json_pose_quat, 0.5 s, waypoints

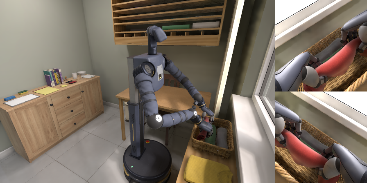R 509 -86 93, 3 21 -98, 99 15 6, 18, tips 15 26 125, 22 60 126, 4 58 126, -13 53 122, -28 54 109. L 514 52 93, 2 -21 -98, -98 20 -6, 17, tips 16 -25 125, 21 -58 126, 4 -57 126, -12 -50 122, -28 -52 109. Base. Camera 472 -1041 788, -44 81 -39, 89 46 -3
{"right": {"position": [0.509, -0.086, 0.093], "rotation": [0.060, -0.645, -0.756, -0.090], "gripper": 0.018, "thumb": [0.015, 0.026, 0.125], "index": [0.022, 0.060, 0.126], "middle": [0.004, 0.058, 0.126], "ring": [-0.013, 0.053, 0.122], "little": [-0.028, 0.054, 0.109]}, "left": {"position": [0.514, 0.052, 0.093], "rotation": [0.059, 0.625, -0.773, 0.087], "gripper": 0.017, "thumb": [0.016, -0.025, 0.125], "index": [0.021, -0.058, 0.126], "middle": [0.004, -0.057, 0.126], "ring": [-0.012, -0.050, 0.122], "little": [-0.028, -0.052, 0.109]}, "base": [0.000, 0.000, 0.000]}

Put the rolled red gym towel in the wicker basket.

{"right": {"position": [0.507, -0.086, 0.071], "rotation": [0.061, -0.645, -0.757, -0.088], "gripper": 0.004, "thumb": [0.015, 0.031, 0.124], "index": [0.021, 0.056, 0.125], "middle": [0.004, 0.057, 0.125], "ring": [-0.013, 0.052, 0.122]}, "left": {"position": [0.511, 0.052, 0.071], "rotation": [0.062, 0.626, -0.773, 0.086], "gripper": 0.002, "thumb": [0.015, -0.032, 0.124], "index": [0.021, -0.054, 0.125], "middle": [0.004, -0.055, 0.126], "ring": [-0.012, -0.050, 0.121]}}
